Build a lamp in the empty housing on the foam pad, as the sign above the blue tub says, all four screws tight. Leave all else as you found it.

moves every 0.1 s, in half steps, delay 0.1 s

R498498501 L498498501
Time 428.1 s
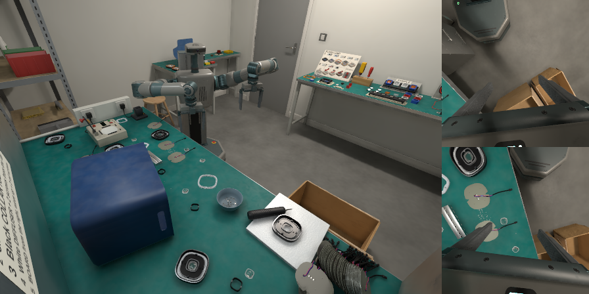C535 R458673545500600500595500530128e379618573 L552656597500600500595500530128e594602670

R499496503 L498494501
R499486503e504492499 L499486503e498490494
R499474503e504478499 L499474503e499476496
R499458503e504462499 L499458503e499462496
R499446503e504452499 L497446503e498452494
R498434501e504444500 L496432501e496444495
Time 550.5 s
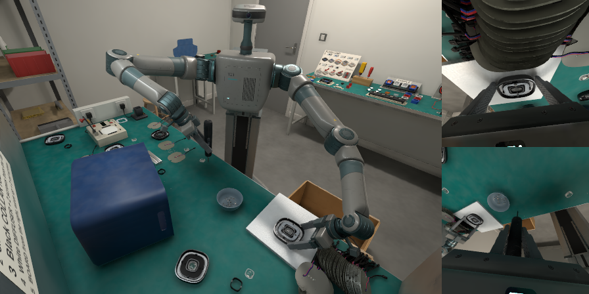C535 R487639450554583510480501598034e391560496 L581700381457582538434500425109e624616436

R357506607501472502500
R357516607500474500500
R359528606502474499500
R360540603503474501500
R363550600503474501500e461540608
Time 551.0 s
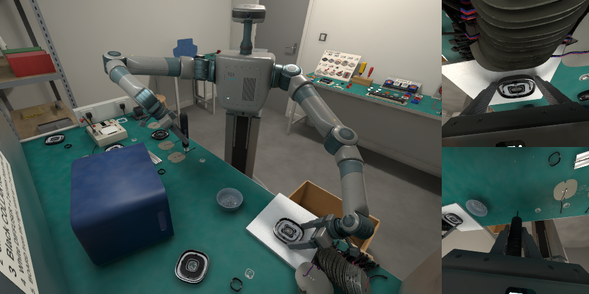C535 R459642471551583520462501593034e374567522 L581699381457582538434500425109e624616436

R365556599503474501500e468536608
R365560599501476502500e473538605 Le486498493
R365562599501476502500e479538603
R365562599501476502500e485536597
R365562599503474501500e490534588
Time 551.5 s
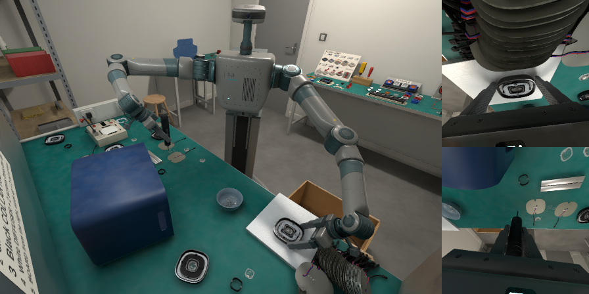C535 R432654490547584528448501585034e367576545 L581699381457582538434500425109e624616436

R365562599503474501500e494530582
R368562596503476501500
R388564581501480502500
R416566564501484502500
R449560540
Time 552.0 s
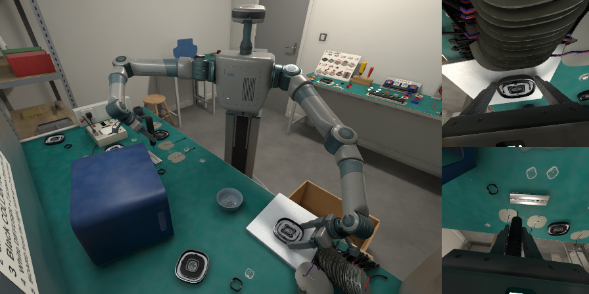C535 R406667508542583535435501576034e366582563 L581699381457582538434500425109e623616436

R476550520
R492532507
hold
hold
hold
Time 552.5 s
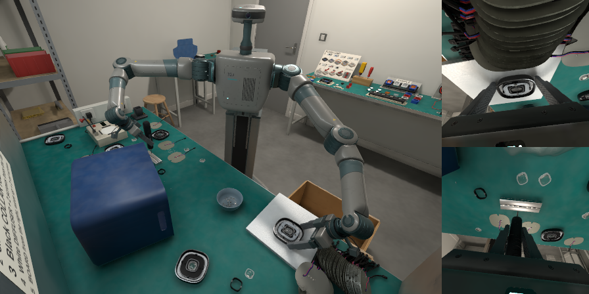C535 R402676511540584537432500574034e366584564 L581700381457582538434500425109e623616436

hold
hold
hold
R504498500
R506498500
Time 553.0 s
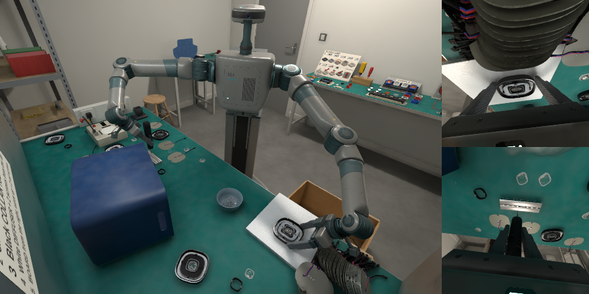C535 R402676512540584537432500574034e366584564 L581699381457582538434500425109e623616436

hold
hold
hold
hold
hold
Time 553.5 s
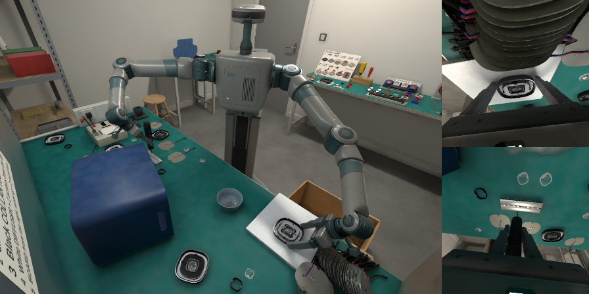C535 R402676511540584537432500574034e366584564 L581699381457582538434500425109e623616436

hold
hold
R501510504501500497500
R501524504
R501532504
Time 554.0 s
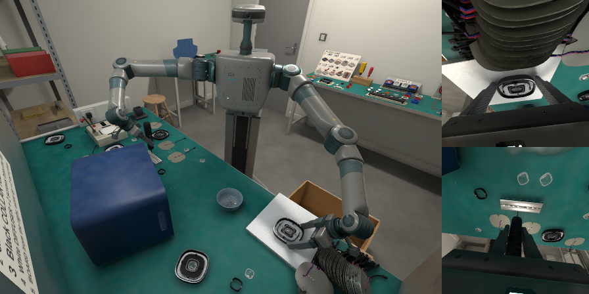C535 R402677511541583537432500574034e366584564 L581699381457582538434500425109e623616436

R501530502
R501522502
R503514501
hold
R503502501
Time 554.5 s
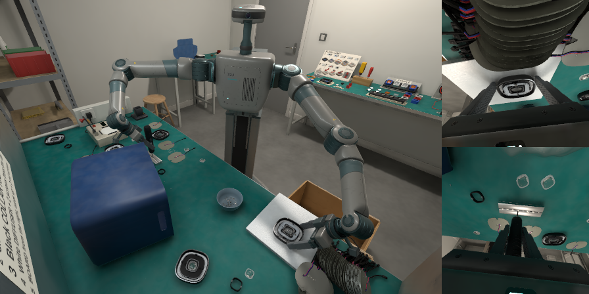C535 R402682512541583537432500574034e366585561 L581699381457582538434500425109e623616436

hold
hold
hold
R501490504
R501478504500500500500
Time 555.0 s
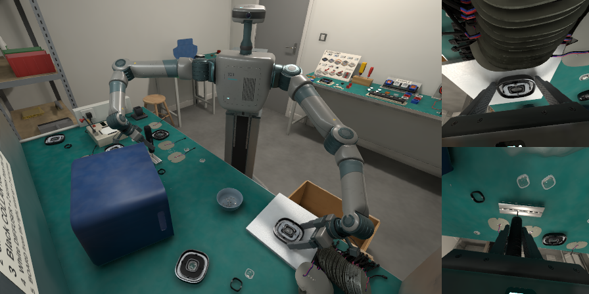C535 R402682511542583537432501574034e366585561 L581699381457582538434500425109e623616436

R501456502
R506434498
R527414483500504500500
R557402464500508500500
R587406442502512499500
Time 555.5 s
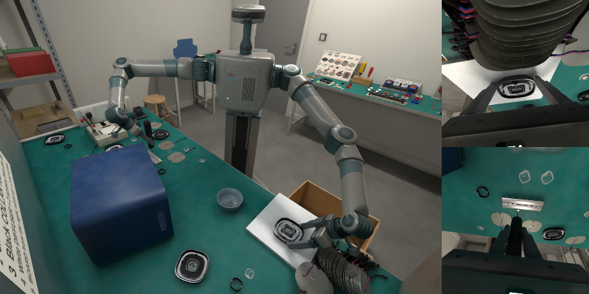C535 R404672510542583537433501575034e366584564 L581699382457582538434500425109e623616436

R609416428501516497500
R623426419501518497500
R628430416499520498500
R630432416499520498500e511470403
R630432416499520498500e516468395
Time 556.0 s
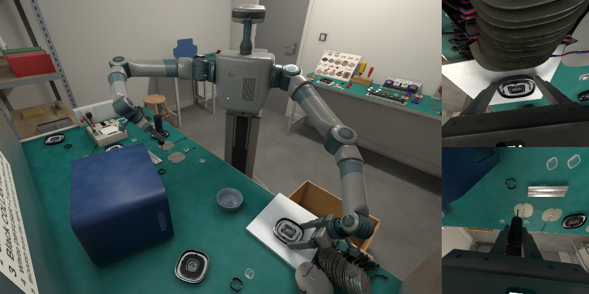C535 R426656495546583532442500581034e366580553 L581700381457582538434500425109e623616436

R629432414499520498500e524462387
R630434411499520498500
R632440410499520498500
R634446410499520498500
R636458409499522498500
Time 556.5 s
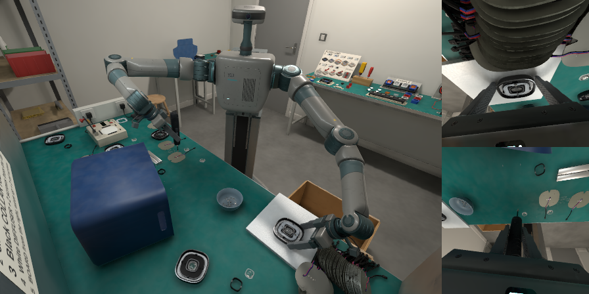C535 R452644477549583526453500588033e371573531 L581700381457582538434500425109e624616436

R637470406497522499500e559470373
R639482406497522499500e567474372
R639488406497522499500e576476373
R638494404497522499500e582482377
R638498404497522499500e592484379
